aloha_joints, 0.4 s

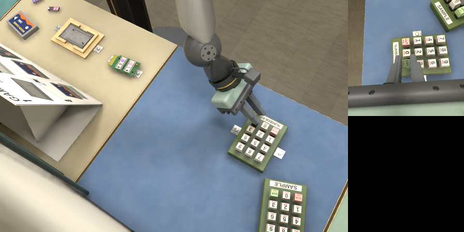R joints 35 42 -6 103 -92 -27 -117, 585 -326 71, 64 0 -77, 0 -100 0, 14. Torso joints 510. Base. Camera 673 -671 822, -31 29 -90, 83 54 -11
[0.605, 0.735, -0.100, 1.802, -1.606, -0.472, -2.046, 0.13, 0.510, 0.000, 0.000, 0.000]

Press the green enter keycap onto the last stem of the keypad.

[0.608, 0.748, -0.096, 1.799, -1.587, -0.469, -2.066, 0.00, 0.510, 0.000, 0.000, 0.000]
